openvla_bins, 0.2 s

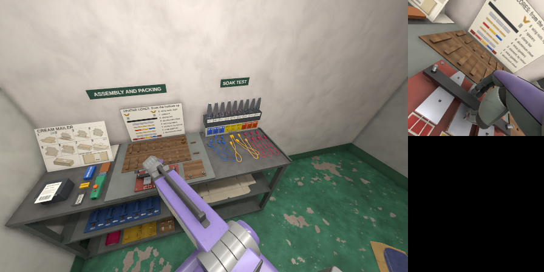R -307 233 927, 0 78 62, -24 -60 76, 34, tips 15 23 122, 23 72 123, 6 72 123, -9 30 76, -18 32 66. Base. Camera 1618, 0 -78 -62

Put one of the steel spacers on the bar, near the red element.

128 123 124 128 128 128 93 128 128 128 128 128 128 128 128 128 129 128 129 128 128 129 128 128 128
